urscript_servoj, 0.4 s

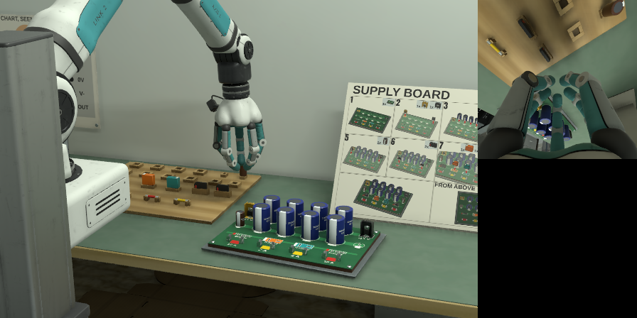R joints 10 43 87 -5 49 81, 659 -116 97, 0 -6 -100, 5 -100 6, 24, tips 0 -20 146, 19 -6 146, 12 16 147, -12 16 147, -19 -6 147. Torso joints 702. Base. Camera -863 -683 607, 89 34 -30, 35 -94 -1
servoj([0.1661, 0.7559, 1.5130, -0.0819, 0.8617, 1.4075])
rq_move(217)
set_thumb([0.000, -0.020, 0.146])
set_index([0.019, -0.006, 0.146])
set_middle([0.012, 0.016, 0.147])
set_ring([-0.012, 0.016, 0.147])
set_little([-0.019, -0.006, 0.147])
set_torso([0.702])
set_base([0.000, 0.000, 0.0000])

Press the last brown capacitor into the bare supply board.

servoj([0.1071, 0.9229, 1.2102, -0.0872, 0.9630, 0.8017])
set_thumb([0.000, -0.019, 0.146])
set_index([0.018, -0.006, 0.147])
set_middle([0.011, 0.016, 0.146])
set_ring([-0.011, 0.015, 0.146])
